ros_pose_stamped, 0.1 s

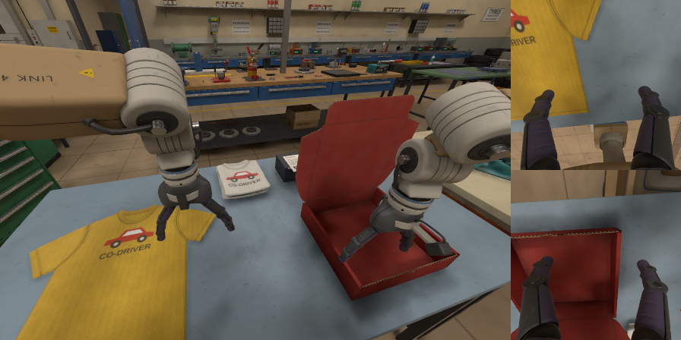R 311 -316 118, 0 0 -100, 0 100 0, 126, tips 0 -74 146, 0 74 147. L 404 64 156, 0 0 -100, 0 -100 0, 126, tips 0 75 146, 0 -74 147. Base. Head -10 35. Camera 116 -17 510, 80 -14 -58, -17 -99 0
right_pose: {position: {x: 0.3111, y: -0.3159, z: 0.1183}, orientation: {x: 0.000, y: -1.000, z: -0.001, w: 0.001}}
right_gripper: {position: 0.1261}
right_thumb: {thumb_x: 0.0000, thumb_y: -0.0744, thumb_z: 0.1461}
right_index: {index_x: 0.0000, index_y: 0.0736, index_z: 0.1467}
left_pose: {position: {x: 0.4045, y: 0.0645, z: 0.1561}, orientation: {x: -1.000, y: 0.000, z: 0.001, w: 0.001}}
left_gripper: {position: 0.1261}
left_thumb: {thumb_x: 0.0000, thumb_y: 0.0746, thumb_z: 0.1460}
left_index: {index_x: 0.0000, index_y: -0.0741, index_z: 0.1465}
base: {forward: 0.0000, left: 0.0000, turn_left: 0.000}
head: {pan: -0.172, tilt: 0.611}

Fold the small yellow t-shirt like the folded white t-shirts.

right_pose: {position: {x: 0.3109, y: -0.3165, z: 0.1182}, orientation: {x: 0.000, y: -1.000, z: 0.000, w: 0.001}}
left_pose: {position: {x: 0.4044, y: 0.0641, z: 0.1562}, orientation: {x: -1.000, y: 0.000, z: 0.001, w: 0.001}}
base: {forward: 0.0000, left: 0.0000, turn_left: 0.004}
